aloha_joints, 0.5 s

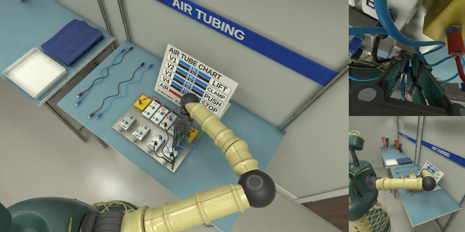R joints 149 70 17 112 132 97 47, 469 -462 84, -62 25 -75, -38 -93 0, 12. Torso joints 580. Base. Camera 90 -446 1191, 43 0 -90, -1 -100 0
[2.594, 1.213, 0.294, 1.963, 2.304, 1.694, 0.822, 0.11, 0.580, 0.000, 0.000, 0.000]

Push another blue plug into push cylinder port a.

[2.572, 1.214, 0.291, 1.962, 2.291, 1.668, 0.812, 0.00, 0.579, 0.000, 0.000, 0.000]
